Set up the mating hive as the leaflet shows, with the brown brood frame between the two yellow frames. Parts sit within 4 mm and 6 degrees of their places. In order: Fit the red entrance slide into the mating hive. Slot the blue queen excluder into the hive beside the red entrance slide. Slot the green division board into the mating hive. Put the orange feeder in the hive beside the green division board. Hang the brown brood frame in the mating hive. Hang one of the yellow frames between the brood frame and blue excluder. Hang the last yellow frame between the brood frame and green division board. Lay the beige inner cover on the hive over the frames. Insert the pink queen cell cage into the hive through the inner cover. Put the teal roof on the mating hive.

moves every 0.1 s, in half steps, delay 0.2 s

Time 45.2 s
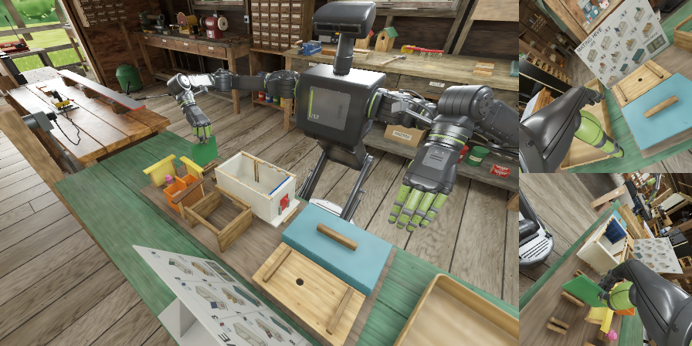C539 R437621450488598487576501435002t515538625i524555626m507556625r490540560l479540554e452592535 L574598338500600500564500577096t515512623i521394624m504394625r487393622l472396602e656584374

R502476502i499497499r499501499
R502450502t500507498m499497499e496482488 Le500500500
R502414500t500506498r500501500l500499501e495472480
R506392498r500500501e491466466
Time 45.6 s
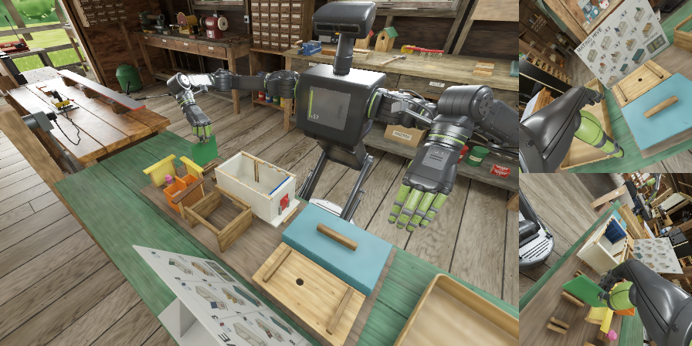C539 R437620451488599487576501435002t515538625i524556626m507556625r490541559l479541553e452591534 L574598338500600500564500577096t515512623i521394624m504394625r487393622l472396602e656584374

R531398479e491468460
R557422458i500497499r500500501
R580462436500500498500l501500501
R594494425r500500501
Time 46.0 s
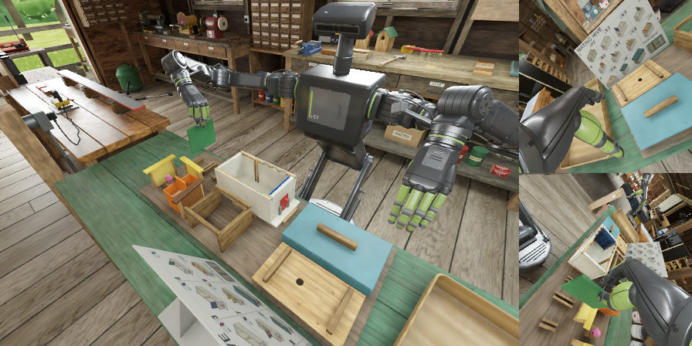C539 R439600448489598487576500435002t515538625i524556626m506556626r490541559l478540554e450585528 L574598338500600500564500577096t515512623i521394624m504394625r487393622l472396602e656585374

R601510419e494494446
R602510419498500498500e496492442
R600510423t501506499e498494436
R592512429498500498500e502492432
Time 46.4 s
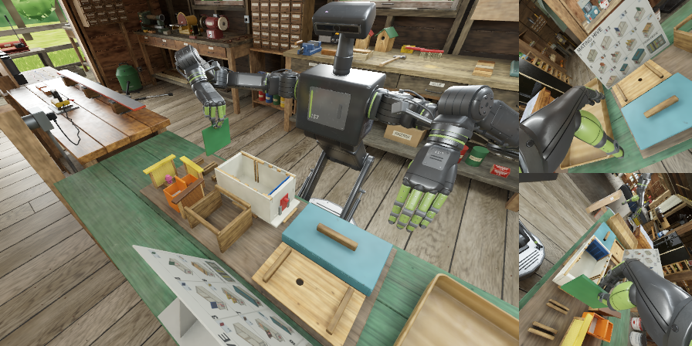C539 R458596432489599487576500435002t515538625i524555626m506556626r490541560l479540555e449582517 L574598338500600500564500577096t515512623i521394624m504394625r487393622l472396602e656584374

R570514446
R545516467498500498500
R520510489
R504502500
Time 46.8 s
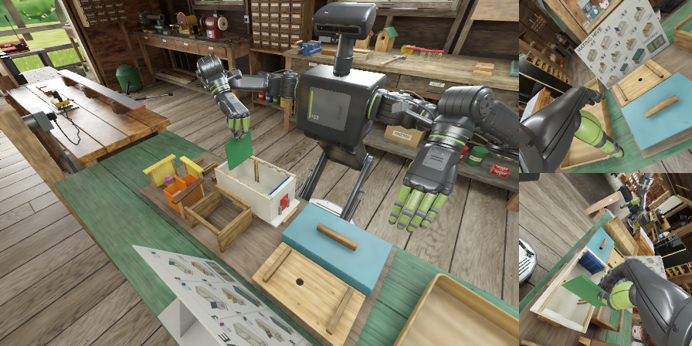C539 R478599417490599487576499435003t515538625i524555626m506556626r490541560l479540555e449581504 L574598338500600500564500577096t515512623i521394624m504394625r487393622l472396602e656585374

hold
hold
hold
hold
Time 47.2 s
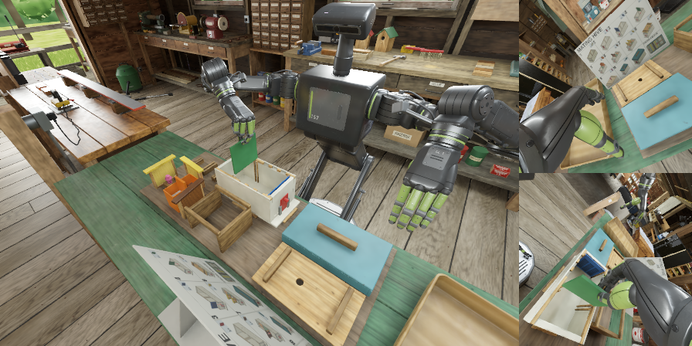C539 R480601415491599486576498435003t515538625i524555626m506556626r490541560l479540555e449581502 L574598338500600500564500577096t515512623i521394624m504394625r487393622l472396602e655585374

R498498504
hold
R498498504
hold
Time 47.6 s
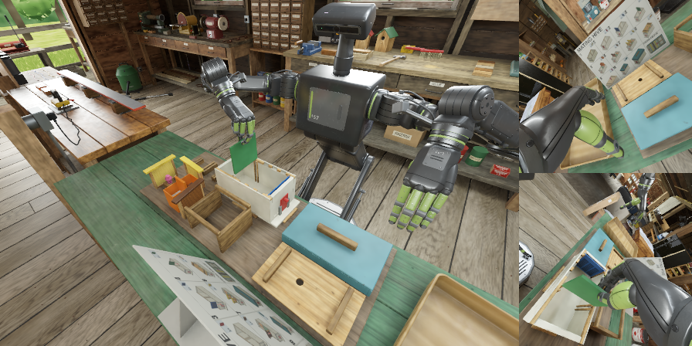C539 R480601415491599486576498435003t515538625i524555626m506556626r490541560l479540555e449581502 L574598338500600500564500577096t515512623i521394624m504394625r487393622l472396602e655585374

hold
hold
R500502502502502504500
R500506500502504506500
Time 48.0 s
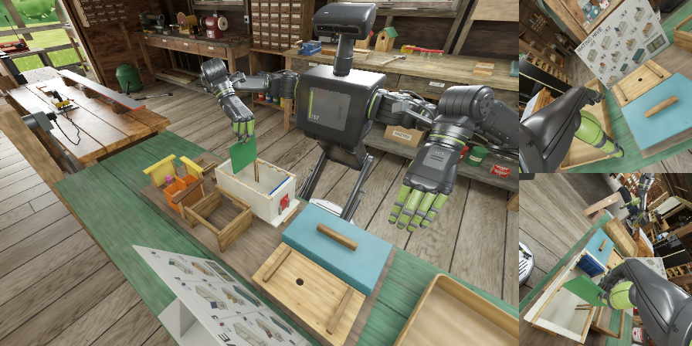C539 R480601415491599486576498435003t515538625i524555626m506556626r490541560l479540555e449582502 L574598338500600500564500577096t515512623i521394624m504394625r487393622l472396602e655585374

hold
hold
hold
hold
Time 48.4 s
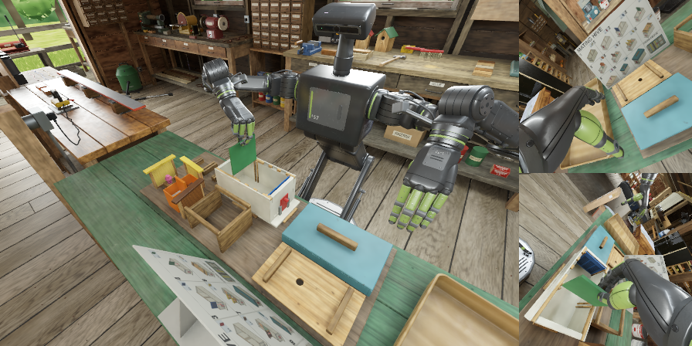C539 R480602415488598487575501434003t515538625i524555626m506556626r490541560l479540555e449581502 L574598338500600500564500577096t515512623i521394624m504394625r487393622l472396602e655585374

R500500504500498500500
R500502504
R500504502
R500504502
R500504502
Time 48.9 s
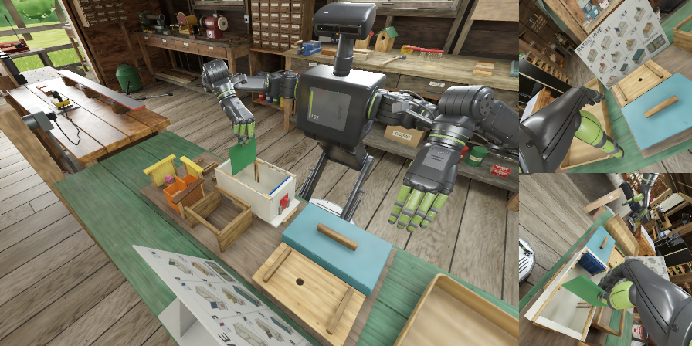C539 R480602415488598487575501434003t515538625i524555626m506556626r490541560l479540555e449581502 L574598338500600500564500577096t515512623i521394624m504394625r487393622l472396602e655585374

R500504504
R500504504
hold
R500500502
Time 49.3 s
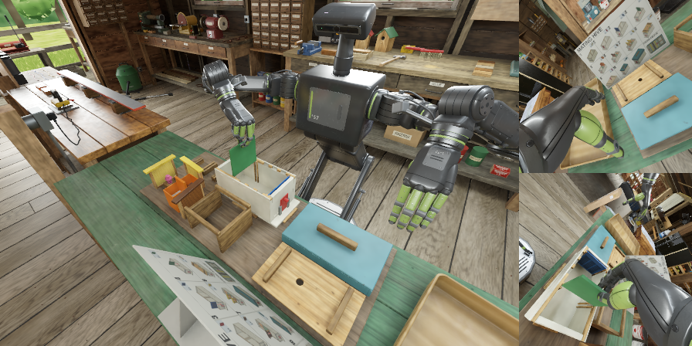C539 R480603415488598487575501434003t515538625i524555626m506556626r490541560l479540555e449582502 L574598338500600500564500577096t515512623i521394624m504394625r487393622l472396602e655585374

hold
hold
R500518502
R500540504
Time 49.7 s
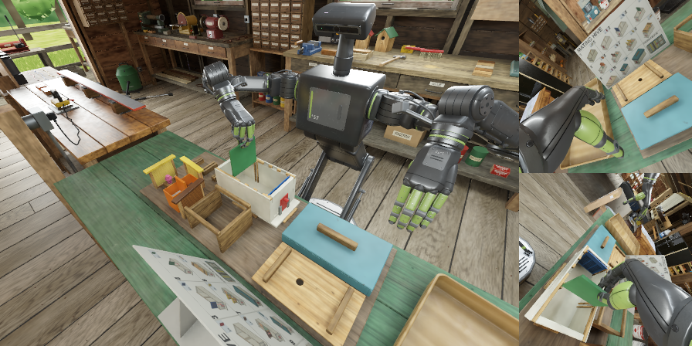C539 R480604415488598487575501434003t515538625i524555626m506556626r490541560l479540555e449582502 L574598338500600500564500577096t515512623i521394624m504394625r487393622l472396602e655585374

R500560504502502500500
R500568502e498522510
R500572502
R500570502
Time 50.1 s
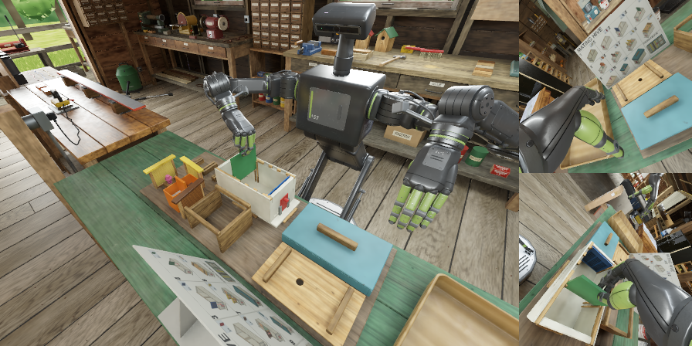C539 R480614415488599489575501434003t515538625i524555626m506556626r490541560l479540555e448586504 L574598338500600500564500577096t515512623i521394624m504394625r487393622l472396602e655585374

R500560502
R500542502
R500520504
hold
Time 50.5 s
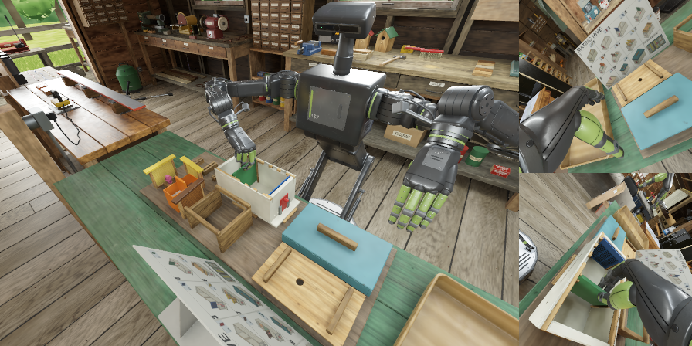C539 R480628415488599489575502434003t515538625i524555626m506556626r490541560l479540555e448592506 L574598338500600500564500577096t515512623i521394624m504394625r487393622l472396602e656584374

R500498502
hold
Rt500505498i499498499m500498499
Rt500502500i500499500m500499500
Rt500499500i500501500m500501500
Rt500497500i500503500m500503500
Rt500495500i500505500m500505500
Rt500493500i500506500m500507500r500500502l500500502
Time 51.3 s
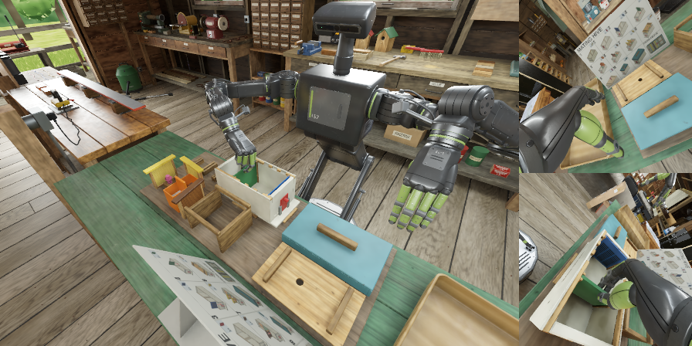C539 R480630415488599488575501434004t515537626i524556626m506556626r490541560l479540555e448593506 L574598338500600500564500577096t515512623i521394624m504394625r487393622l472396602e656584374

Rt500496500i500504500m500503500r500499503l500499503
Rt500499499r500499504
Ri500500499r500499503l500499502
Rl500500502
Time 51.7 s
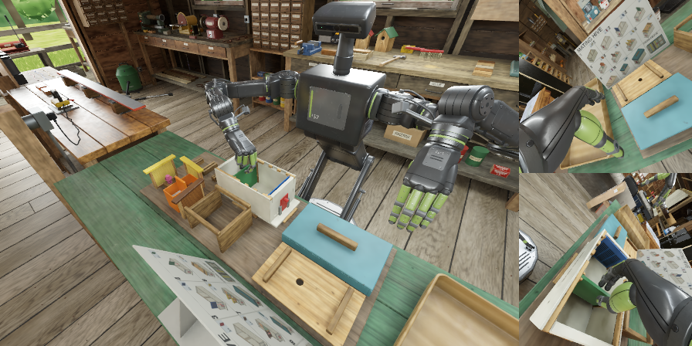C539 R480630415488599488575501434016t515531625i524562626m506563626r490541562l479540557e448593506 L574598338500600500564500577096t515512623i521394624m504394625r487393622l472396602e656584374

R500496502r500500501
R498478502500502500500r500500501
R488458502500510500500t500498500i500502501m500502500
R458450497498534496500
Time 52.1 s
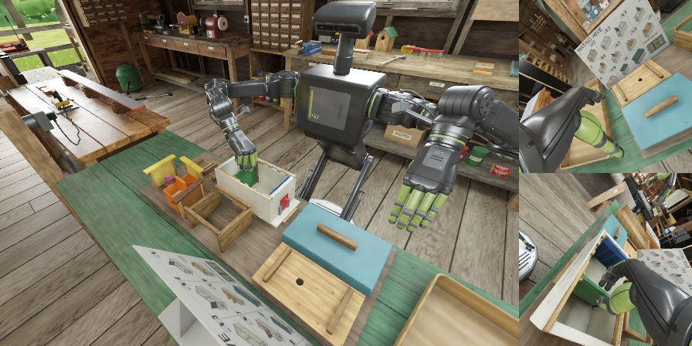C539 R479630415488599489575502434015t515532624i524562625m506562626r490540565l478539559e448593506 L574598338500600500564500577096t515512623i521394624m504394625r487393622l472396602e656584374

R426454492500556492500t500498500
R406472487500570492500e499480522
R398492485500576492500e499486518
R396506485498580492500e502492512
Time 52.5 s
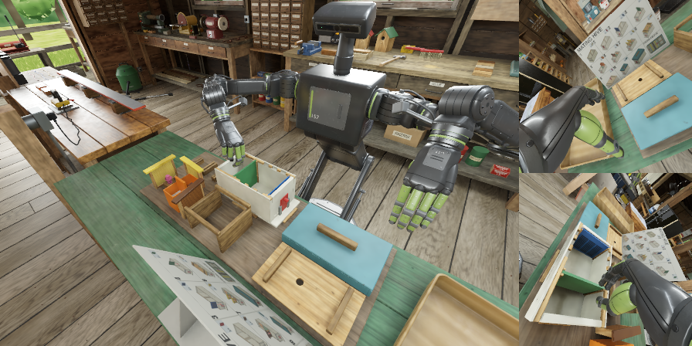C539 R468620413489599492552499414019t515530624i524564626m506564626r490540566l478539559e448589508 L574598338499600500564500577096t515512623i521394624m504394625r487393622l472396602e656584374

R398512487498580492500e500496502 Le498502500
R398510487500578490500e500496490
R400506485500578492500
R400516485500576492500
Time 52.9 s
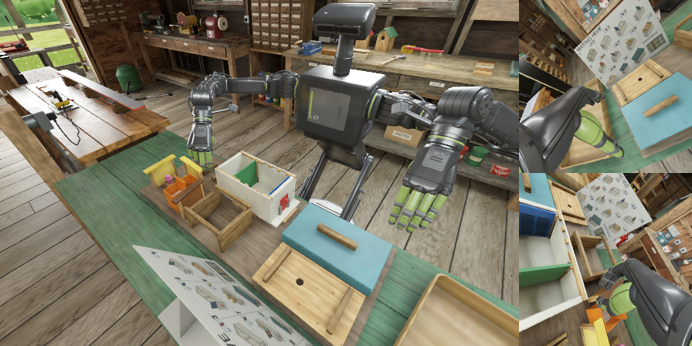C539 R446621410492600497495497400020t515529624i524564626m506564626r490540566l478539559e448587511 L574598338500600500564500577096t515512623i521394624m504394625r487393622l472396602e656585374

R408518487498570494500
R430522492500556496500
R456522495500536498500
R478514497500518500500
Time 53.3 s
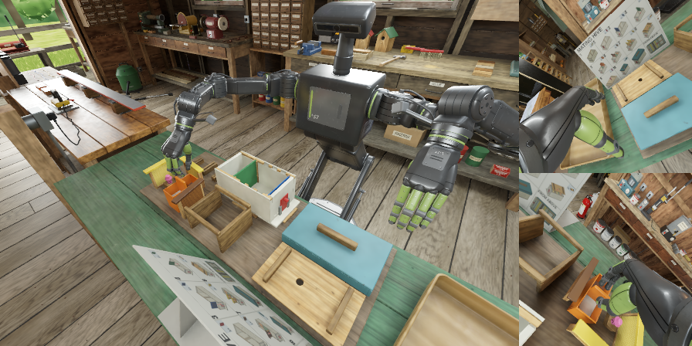C539 R426625407498600500445499417020t515529624i524564626m506564626r490540566l478539559e448587504 L574598338500600500564500577096t515512623i521394624m504394625r487393622l472396602e656584375

hold
R502498502500500500500
hold
hold
hold
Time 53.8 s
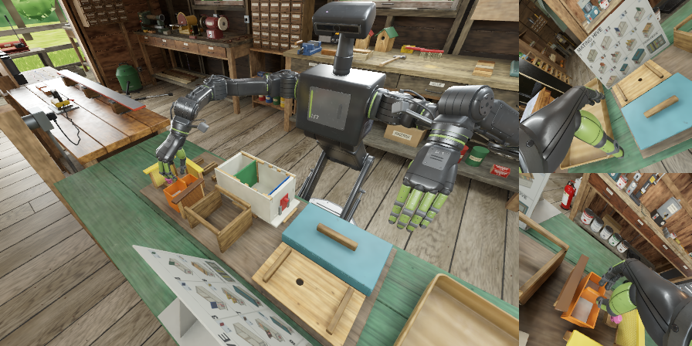C539 R422627407499600500435499424020t515529624i524564626m506564626r490540566l478539559e448587501 L574598338500600500564500577096t515512623i521394624m504394625r487393622l472396602e656584375

hold
hold
R502498502
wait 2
R500512502
R500526502
R500532504
R500526504500498500500
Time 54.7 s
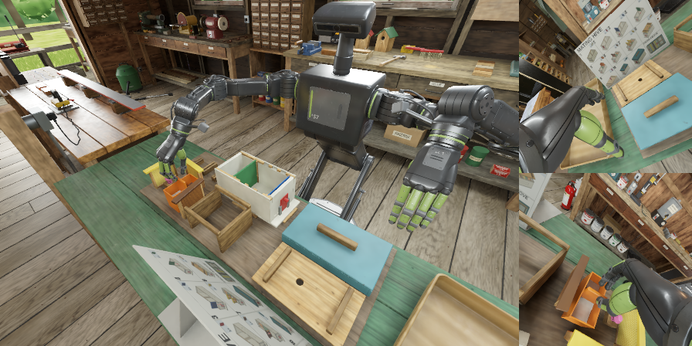C539 R422628406499600500435499424020t515529624i524564626m506564626r490540566l478539559e448588501 L574598338500600500564500577096t515512623i521394624m504394625r487393622l472396602e656584375

R500516504
R500504502500500500500
R500498502
Rt500506500i500494500m500494500
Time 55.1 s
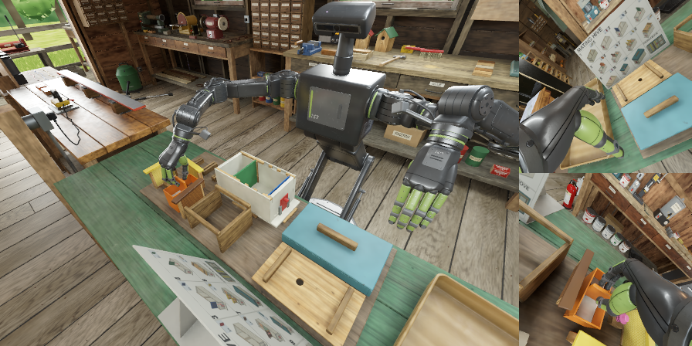C539 R422634407499600500436500423020t515529624i524564626m506564626r490540566l478539559e448591502 L574598338500600500564500577096t515512623i521394624m504394625r487393622l472396602e656584375

hold
Rt500505500i500493499m500494499
Rt500505500i500493499m500494499
Rt500505500m500494500
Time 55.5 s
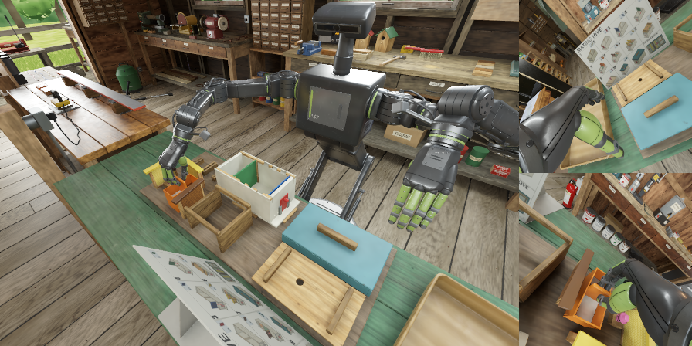C539 R422634407499600500436500423009t515534625i524559626m506559626r490540566l478539559e448591502 L574598338500600500564500577096t515512623i521394624m504394625r487393622l472396602e656584375

Rt500501500i499499500m500499500
Rt501505498i499498499m500499498
Rt501510496i498496498m500497497r500500497l501500498
R500494502t501511496i499495498m500496497
R500476502m499495498r500500497l501500497e500484498 Le500500500
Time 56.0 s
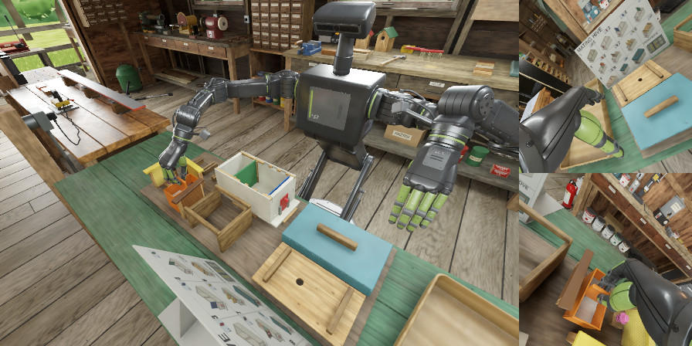C539 R422634407499600500436500423005t515536625i524556626m506556626r490540566l478539559e448590502 L574598338500600500564500577096t515512623i521394624m504394625r487393622l472396602e656584375

R500454502r500500497
R502440502r500500497l500500498
R504442502r500500497l500500498
R502462502
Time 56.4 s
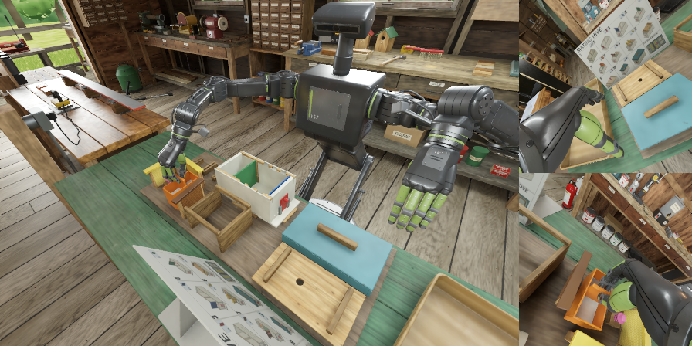C539 R421630407499600501436500424004t515537624i524556625m506556625r490540562l479539556e448588502 L574598338500600500564500576096t515512623i521394624m504394625r487393622l472396602e656584375

Rr500501497l500501498
hold
Rl500501498
R502492502r499501499l500501498
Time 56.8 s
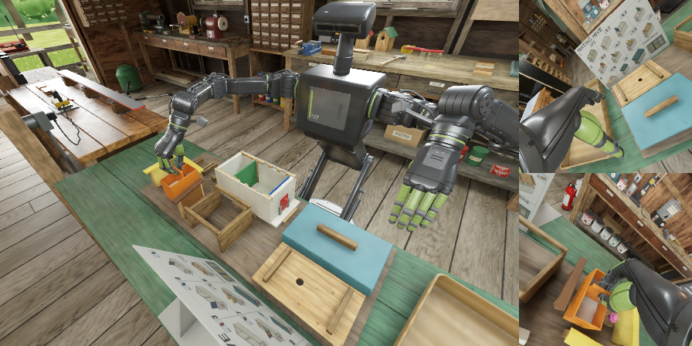C539 R422623407499600501436500423004t515537624i524556625m506556625r491540559l479540554e449585501 L574598338500600500564500577096t515512623i521394624m504394625r487393622l472396602e656584375

R502476502
R502454502
R502424502i499495498r500501499
R500400502
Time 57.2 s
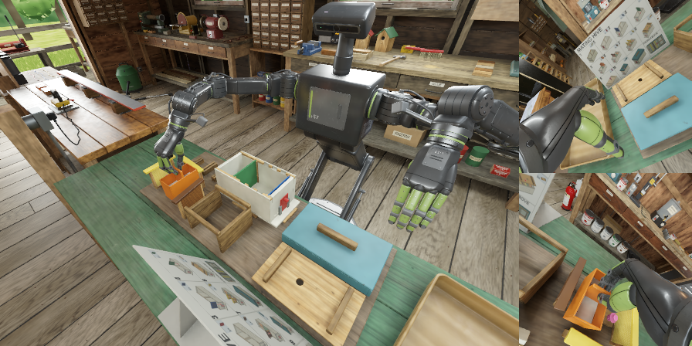C539 R422621407499600500436500423004t515537624i524556625m506556625r490541557l478541551e449585501 L574598338500600500564500577096t515512623i521394624m504394625r487393622l472396602e656584375

R502382502e511448474
R506380504e515440476
R530390511
R557408520
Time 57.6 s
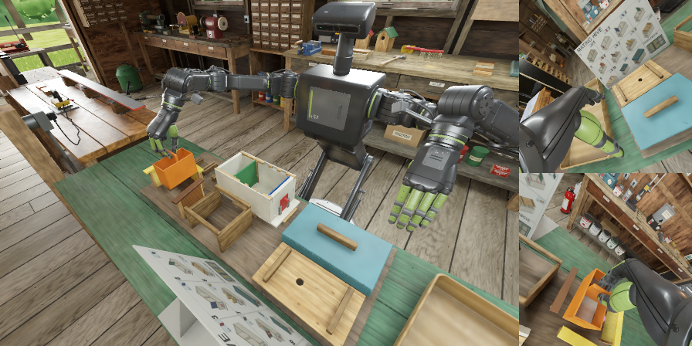C539 R421602407499600500436500424004t515537624i524556625m506556625r490542556l478541551e450577498 L574598338500600500564500577096t515512623i521394624m504394625r487393622l472396602e656584375

R585436529
R605460535498500500500
R611474537e501484528
R613474535498502500500e505478520
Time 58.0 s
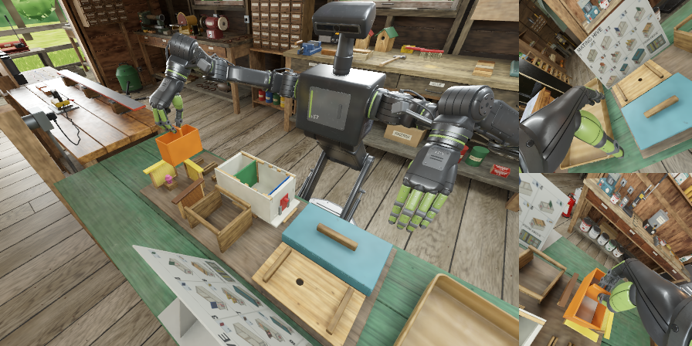C539 R433583410499600500435499424004t515537624i524556625m506556625r490542556l478541551e452568498 L574598338500600500564500577096t515512623i521394624m504394625r487393622l472396602e656584375

R613476535e508476510
R609484535e508478504
R591520529
R565560522500500498500
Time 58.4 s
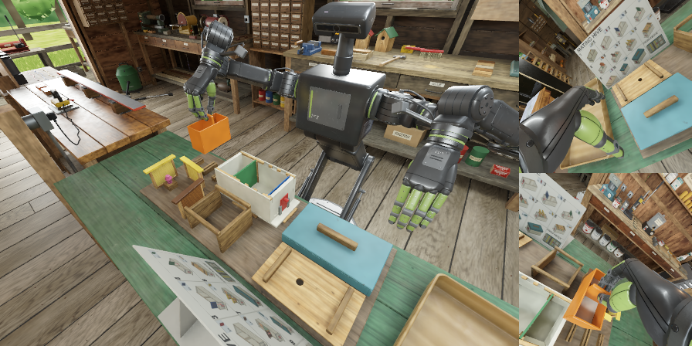C539 R454578416498600498435497424004t515537624i524556625m506556625r490542556l478541551e453564503 L574598338500600500564500577096t515512623i521394624m504394625r487393622l472396602e656584375

R532590513
R508598506
R500578502
R500550504
